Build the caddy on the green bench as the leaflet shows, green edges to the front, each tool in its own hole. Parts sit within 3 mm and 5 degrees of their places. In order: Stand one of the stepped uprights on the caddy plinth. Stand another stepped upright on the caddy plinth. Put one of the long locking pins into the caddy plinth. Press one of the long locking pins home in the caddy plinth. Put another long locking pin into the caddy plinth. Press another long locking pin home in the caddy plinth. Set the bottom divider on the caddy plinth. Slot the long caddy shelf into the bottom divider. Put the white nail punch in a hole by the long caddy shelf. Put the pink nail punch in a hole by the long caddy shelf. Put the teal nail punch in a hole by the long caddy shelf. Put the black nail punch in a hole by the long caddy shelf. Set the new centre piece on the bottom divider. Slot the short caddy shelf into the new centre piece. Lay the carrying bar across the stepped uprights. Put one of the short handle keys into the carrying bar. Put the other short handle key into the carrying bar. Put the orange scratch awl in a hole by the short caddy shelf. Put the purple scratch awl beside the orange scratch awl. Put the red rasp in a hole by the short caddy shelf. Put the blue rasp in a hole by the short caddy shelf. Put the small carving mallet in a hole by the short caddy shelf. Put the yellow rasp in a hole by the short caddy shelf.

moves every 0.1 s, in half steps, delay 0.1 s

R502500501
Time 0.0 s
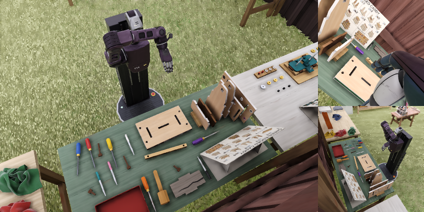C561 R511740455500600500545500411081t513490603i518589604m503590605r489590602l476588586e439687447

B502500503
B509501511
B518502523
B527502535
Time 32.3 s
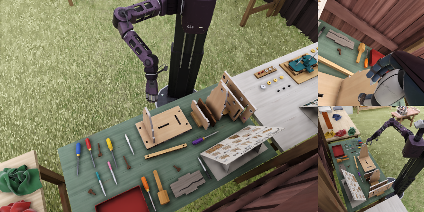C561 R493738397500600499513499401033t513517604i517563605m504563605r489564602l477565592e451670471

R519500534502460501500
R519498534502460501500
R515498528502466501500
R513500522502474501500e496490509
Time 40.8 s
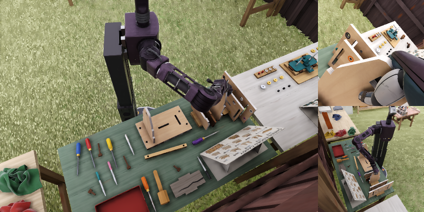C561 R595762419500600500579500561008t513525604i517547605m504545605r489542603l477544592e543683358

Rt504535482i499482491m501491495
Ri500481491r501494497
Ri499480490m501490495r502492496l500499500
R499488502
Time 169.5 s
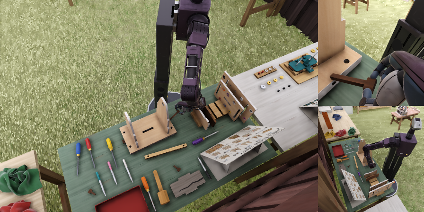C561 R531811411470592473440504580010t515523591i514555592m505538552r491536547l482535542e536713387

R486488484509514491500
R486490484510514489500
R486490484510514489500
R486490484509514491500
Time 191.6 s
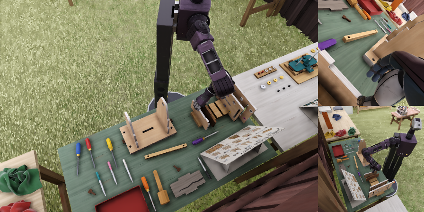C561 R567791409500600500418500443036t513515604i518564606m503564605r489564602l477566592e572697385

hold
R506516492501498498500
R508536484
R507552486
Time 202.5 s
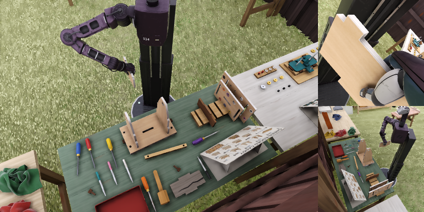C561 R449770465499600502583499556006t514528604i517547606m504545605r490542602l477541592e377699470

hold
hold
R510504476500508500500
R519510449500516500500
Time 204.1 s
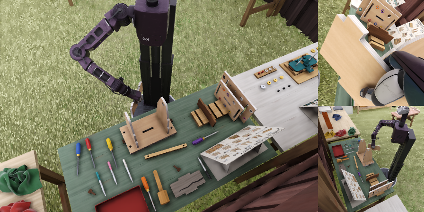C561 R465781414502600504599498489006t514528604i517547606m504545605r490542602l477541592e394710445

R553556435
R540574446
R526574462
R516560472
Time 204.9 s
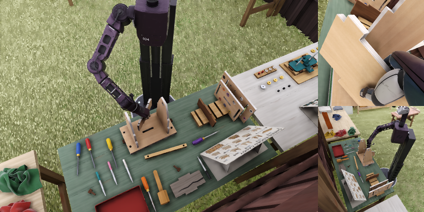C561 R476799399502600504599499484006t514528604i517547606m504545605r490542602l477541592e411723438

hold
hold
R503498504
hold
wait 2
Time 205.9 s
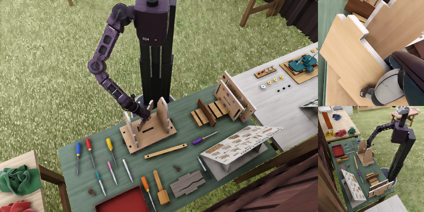C561 R478800395503600502596498473006t514528604i517547606m504545605r490542602l477541592e413723437

R523510467496528498500
R520510470498528499500
R515508474498526499500t500533482i498478489m500490494r500495497l500499499
R513508479498526499500t501534482i498480490l502497498
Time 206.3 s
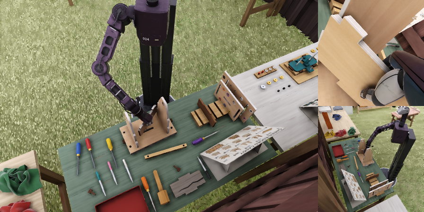C561 R482803388504600501589496455006t512527604i518546605m504545605r490543603l476542592e418724435

R513506484498526499500
R512506486499524502500t502535482i498483492m501492496r501495498
R511506487499524502500i497485493
R511506487502524501500
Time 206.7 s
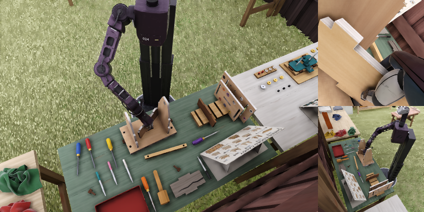C561 R483804385504600499581497441006t510525604i518543605m503544605r489544603l476544592e420727436

R509506491504520502500
R508504493507516504500t506538481i497491495
R509502496508512506500i497492496r501493497
R510502498508512506500
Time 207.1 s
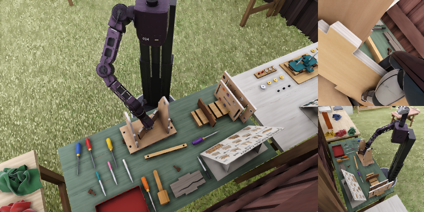C561 R484805383501600504574502433006t508524604i519542604m503544605r489545603l476545593e423729436

R508502497508512506500t508538481i498489495m500493496l503494498
R507502499511512505500i498490496
R510502498511512505500t509538481i497491496
R510502498511512505500i497493497m501494497
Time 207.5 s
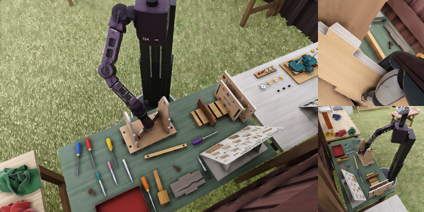C561 R484806383497599510569509428006t508524604i519541605m502544605r489545603l476546593e426729435

R510502498509512504500t510538480i497492496
R510502498508512506500i498490495
R510502498510512507500t511539481r502491496
R510502498511512505500t512539480i500488494l502492497
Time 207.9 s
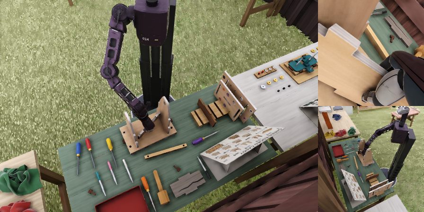C561 R484807382494598517564517425006t507523604i515541604m503544605r489546603l476547593e430728433

Ri502487493
R508500502502506501500t513540480i501488494m501495497
Ri500491496l501492497
R510498503t513540479i500492496r501492496
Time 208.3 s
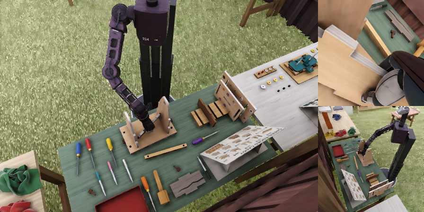C561 R484807382493598520561520424006t508523604i518540604m503543605r489545603l477547593e431728432

Rt513540479i499493496
R511500501498508499500t514540479i499494497
R507500499497518501500l500492498
R507502499496528503500i499493497
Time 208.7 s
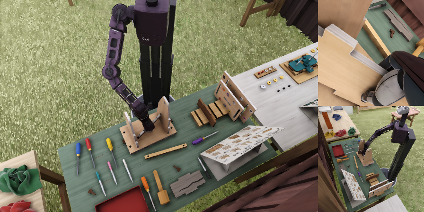C561 R484807381493598520558520421007t509523605i518541604m503543605r489545603l476547593e431729433

R506502496496532504500t514540479
R508500497496532504500t515540479m501496498l501492497
R510500498496532504500
R510500498496532503500i499492496
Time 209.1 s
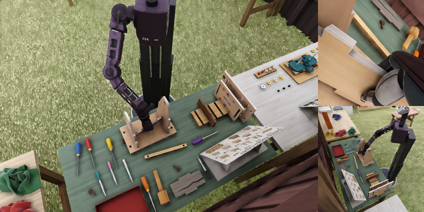C561 R483808380493598519541520411007t510523605i518541604m504543605r489544603l476545593e432731434

R510502498496532503500t514541477
R506504501498526504500t508534481i498480491m500492496r501496498l500499500
R502510501t502530483i498475488m500491495
R500510500499506502500t497527485
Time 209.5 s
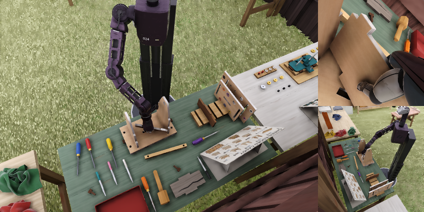C561 R484808379495598518526519405002t524532602i519550607m503544605r490539600l477540591e435733435

R501508498
R504508496t495528485
R507506495i497476489m501493497l500499500
R507506495t495530485
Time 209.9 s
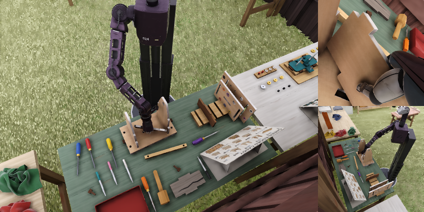C561 R484809378495598518525519405003t522530603i519548607m503543605r490540600l477540591e436733435

R507506495t495530484m501493496
R503500499500500500500
Rt495531483i498477488l500501500
hold
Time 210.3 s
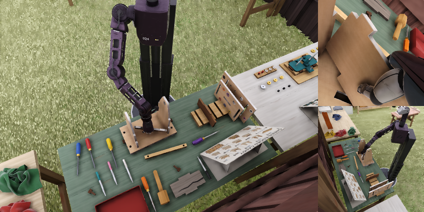C561 R484808378496598519525519405003t520530603i518548607m503544605r490540601l477540591e436732435

Rt494530484m501492495
hold
Rt493530484i497477489l500499500
hold
R502498501t492530484
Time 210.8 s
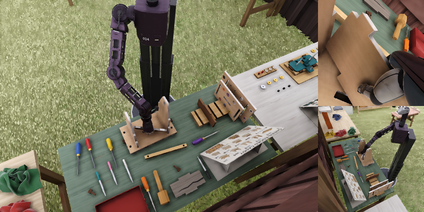C561 R484809378496598519524519405003t520530603i518548607m503544605r490540601l477540591e436733435

R501492503497500501500
R500490504496500500500t491530484i497476488m501491495r500498499l500501500
R499492506493500496500
R499498506493498496500
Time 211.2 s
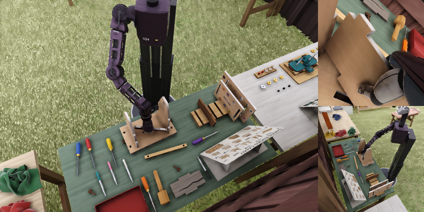C561 R484807378497599515525516404004t519530604i519548607m504544605r489541601l478540591e434733436

R498498508491498496500
R498498508490498497500t490531483i496477489l500499500
R498498508490500497500
R501498507493500496500
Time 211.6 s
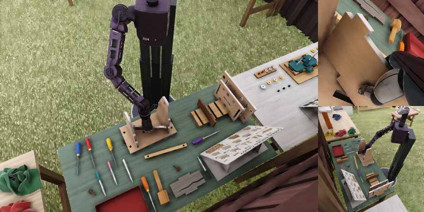C561 R483807379498600510526510404004t518529604i519548607m504545605r489541601l477540591e431734438

R498500508493500496500
R499498506491498496500
R498498508490498497500
R498498508491498496500
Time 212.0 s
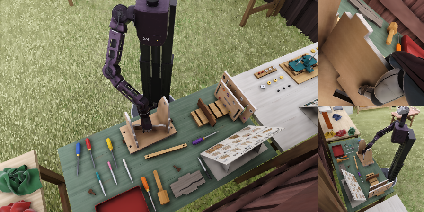C561 R482807380501600504526503404004t518529604i519548607m504545605r489541601l477540592e428736441

R498500508491500496500
R499500506491500496500
R499500506492500498500i496478489l502500500
R500498504494498499500
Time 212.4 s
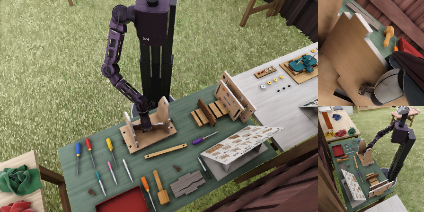C561 R482807381503600498526497404005t517529604i519548607m504545605r489542601l477540592e426738444

hold
hold
Rt491532482l501498499
R501500503500496500500
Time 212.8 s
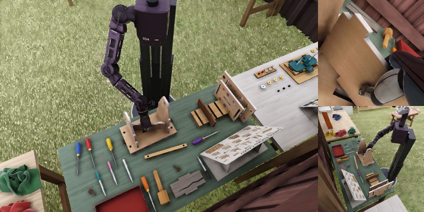C561 R482807381504600497527496404005t517529604i519548606m504545605r489542601l478540592e426738445

R501498503498492499500
R501498503497490501500
R501498503499490502500
R501500503499490502500
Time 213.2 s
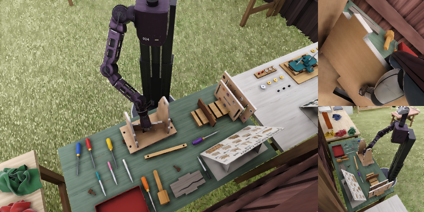C561 R481807381504600496533495406005t516529604i519548606m504545605r489542601l478540591e425737445

R501498503499490502500
R501498503497490501500
R501498503497490501500
R501500503499490502500
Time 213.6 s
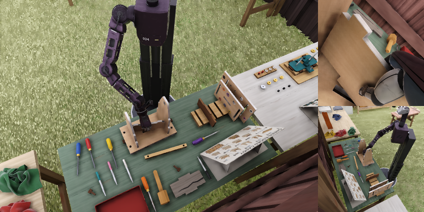C561 R481807381503600495539494408005t516529604i519548606m504545605r489542601l478540591e423736444

R501498503499488502500
R503498504499488502500
R503498504499490502500
R501498503499490502500
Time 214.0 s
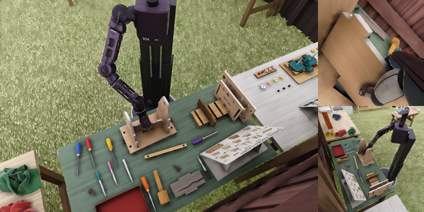C561 R481807382502600494545494411005t516529604i519548606m504545605r489542601l478540591e422735443

R501498503497490501500i497477488r501497499
R501498503497490501500
R501498503499490502500
R501498503499490502500
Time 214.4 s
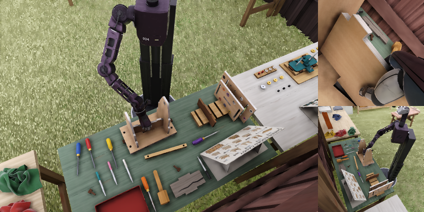C561 R480807382502600493552493415005t515528604i518547606m504545605r489542602l478540592e421734442

R502498501499490502500
R501498503499490502500
R501498503497490501500
R501498503497490501500
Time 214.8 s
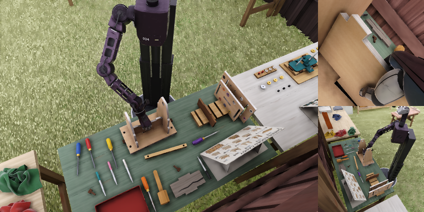C561 R480807382502600492557493418005t515528604i518547606m504545605r489542602l478540592e420732441

R501498503499490502500
R500498500499490502500
R499498502499490502500
hold
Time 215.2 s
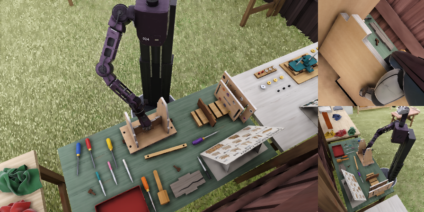C561 R480807382501600491563492423005t515528604i518547606m504545605r489542602l478540592e420730439

R502498501
hold
hold
hold
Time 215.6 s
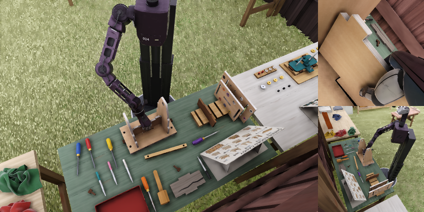C561 R480807382501600491564493423005t515528604i518547606m504545605r489542602l478540592e420730439

hold
hold
hold
R504500502
R504500502500502500500
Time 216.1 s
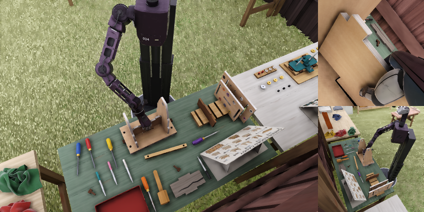C561 R480807382501600491563493423005t515528604i518547606m504545605r489542602l478540592e420730439

R505500503
R504500504500502500500e502502501
R504502504498502499500e502502501
R505502503
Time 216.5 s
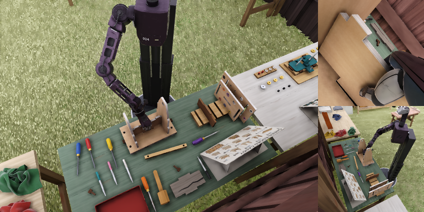C561 R480808382501600491562493422005t515528604i518547606m504545605r489542602l478540592e420731440

R505506503500502500500
R504506502
R504508502
R502512501
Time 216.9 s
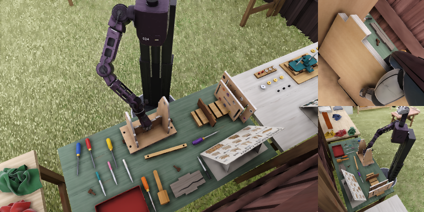C561 R481808382501600491562492422005t514527604i518546606m504545605r489542602l478540592e421731440

R502516501502500501500
R502500501500500500500
hold
R500500500500500500500
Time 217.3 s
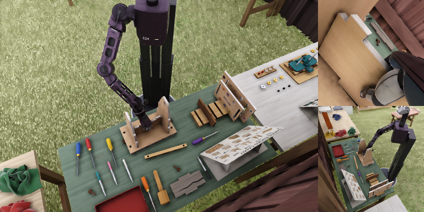C561 R481808382501600491561492422006t513527604i517546606m504544605r489543602l478540592e421731440

hold
hold
R502500501
hold
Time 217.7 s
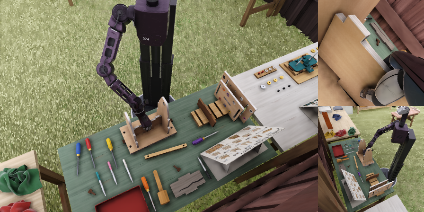C561 R481808382501600491562492422006t513527604i517546606m504544605r489543602l478541592e421731440

R501500503
R501502503
hold
hold
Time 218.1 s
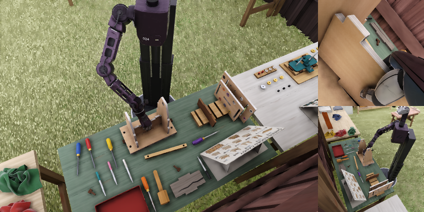C561 R480808383502600491561492422006t513527604i517546606m504544605r489543602l478541592e421731440

R502504501
R502502501
R502500501
R501500503
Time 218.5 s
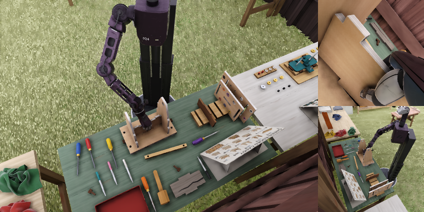C561 R480808383501600491561492422006t513527604i517546606m504544605r489543602l478541592e421731440

R502498501
R504496502
R504498502
R504500502
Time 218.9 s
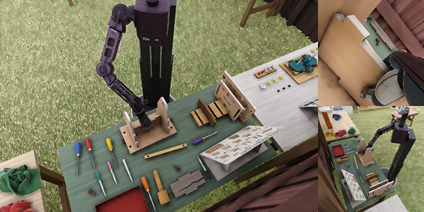C561 R480808383501600491561492421006t513527604i517546606m504544605r489543602l478541592e420731440

R504502502
R504504502
hold
R504502502
R505500503
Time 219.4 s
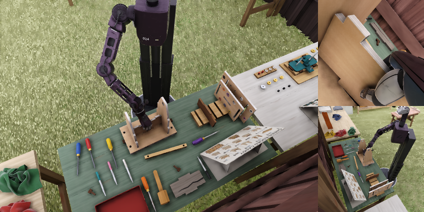C561 R480809383501600491561492422006t512527604i517546606m504544605r489543602l478541592e421732440

R504498500
hold
R501498498
R501496498
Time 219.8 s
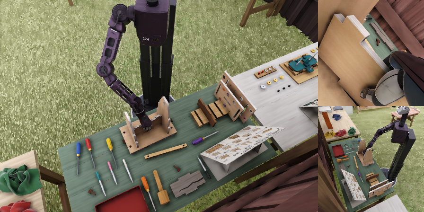C561 R481808383501600491561492422006t512527604i517546605m504544605r489543602l478541592e421731440

R498498499t496534482i498480490m500492496l501497498
R499500502
R499504502
R502504501
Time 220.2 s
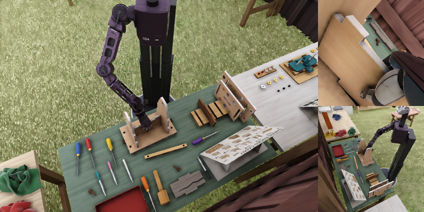C561 R480808382502600491562492422006t512527604i519546606m503544605r489543602l477540591e421731440

R502504501i497481491m501491495
hold
R502502501
R499500502
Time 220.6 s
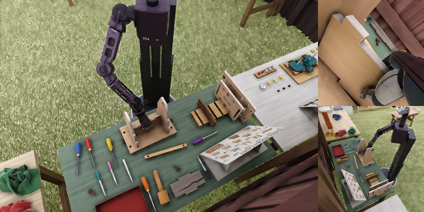C561 R480809382502600491562492422006t512526604i519545606m504544605r489543602l477540591e421731440

hold
R500498504
Rt497535482m500492496l502498499
hold
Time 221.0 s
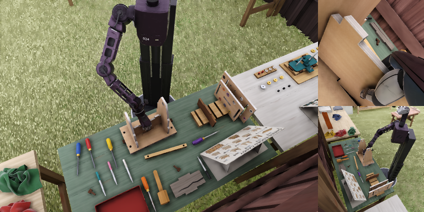C561 R480808383501600491561492422006t512526604i519546606m504544605r489543602l477540591e420731440

R501502503
hold
R501504503
hold
